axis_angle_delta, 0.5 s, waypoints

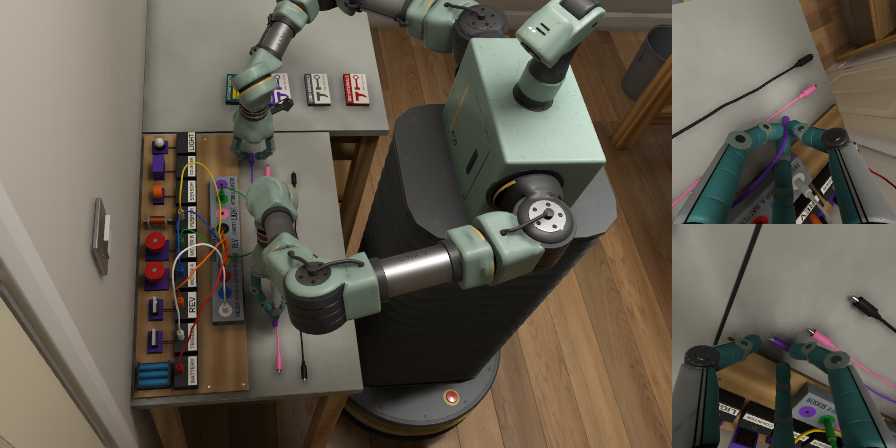R 471 -232 40, 0 -5 -100, -1 100 -5, 30, tips 0 -37 146, 13 8 146, -15 7 147. L 445 170 57, -3 55 -84, -4 84 55, 0, tips 0 12 147, 5 -5 146, -4 -3 145. Base. Camera 534 718 1297, -16 -51 -85, -99 10 12

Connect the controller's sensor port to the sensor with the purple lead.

right position: 0.0 1.1 0.0; rotation: 0.04 0.07 -1.00 1.4; thumb: 0.0 0.0 0.1; index: 0.0 0.0 0.0; middle: 0.0 0.0 0.0
left position: 0.1 -1.7 1.2; rotation: -1.00 -0.04 0.01 23.9; gripper: 0.0; thumb: 0.0 -1.4 -0.8; index: -1.5 1.1 -1.1; middle: 1.3 0.9 -1.0
base: 0.0 0.0 0.0
